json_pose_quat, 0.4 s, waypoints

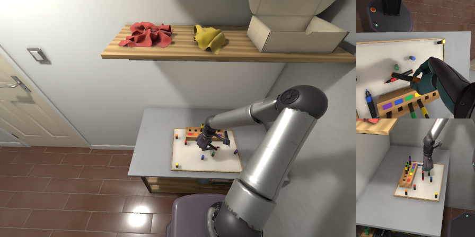R 478 -11 109, 48 -36 -80, -53 60 -59, 4, tips 16 33 124, 16 60 125, 7 44 65, -10 42 58, -22 41 52. Base. Camera 20 156 868, 65 2 -76, 3 -100 0
{"arm": {"position": [0.478, -0.011, 0.109], "rotation": [0.166, -0.353, 0.880, -0.270], "gripper": 0.004, "thumb": [0.016, 0.033, 0.124], "index": [0.016, 0.060, 0.125], "middle": [0.007, 0.044, 0.065], "ring": [-0.010, 0.042, 0.058], "little": [-0.022, 0.041, 0.052]}, "base": [0.000, 0.000, 0.000]}

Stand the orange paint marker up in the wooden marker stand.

{"arm": {"position": [0.539, 0.018, 0.138], "rotation": [0.368, -0.163, 0.898, -0.178], "gripper": 0.000, "thumb": [0.016, 0.044, 0.121], "index": [0.017, 0.050, 0.122], "middle": [0.006, 0.045, 0.063], "ring": [-0.010, 0.043, 0.056], "little": [-0.022, 0.042, 0.052]}}
